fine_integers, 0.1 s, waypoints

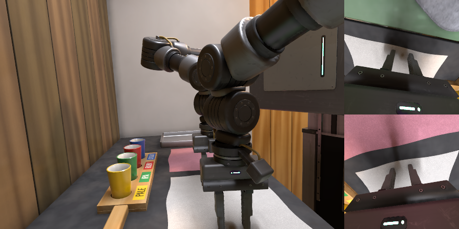R 367 -79 13, 0 0 -100, -91 42 0, 34. L 460 119 13, 0 0 -100, 90 -43 0, 35. Base. Camera 691 404 266, -39 -91 -12, -92 40 -7
36712,-7853,1317,-16879,26450,-27,3442,46019,11883,1314,-26559,-16773,-69,3476,0,0,0

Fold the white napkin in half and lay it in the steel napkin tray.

36735,-7853,1020,-16875,26464,-11,2648,46037,11888,940,-26715,-16722,49,2676,40,0,3
